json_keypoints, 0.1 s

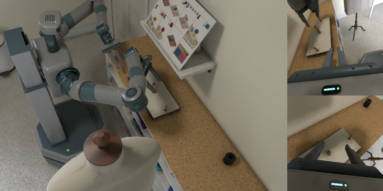R 540 -373 119, 43 -45 -78, -73 -69 0, 90. L 416 -106 89, 11 -77 -63, -98 2 -21, 18. Base. Camera -31 -1243 1357, 30 53 -79, 89 -45 3
{"right": {"points": [487.9, -319.0, 212.7, 579.6, -335.9, 119.3, 499.8, -411.0, 118.8]}, "left": {"points": [402.3, -13.9, 164.6, 397.4, -105.6, 85.1, 434.5, -106.6, 92.9]}, "base": [0.0, 0.0, 0.000]}

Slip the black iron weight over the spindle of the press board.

{"right": {"points": [507.0, -402.1, 207.8, 600.2, -421.2, 116.4, 520.4, -496.3, 116.5]}, "left": {"points": [402.5, -15.2, 164.3, 397.7, -107.0, 84.9, 434.8, -107.9, 92.7]}, "base": [0.1, -0.1, 0.000]}
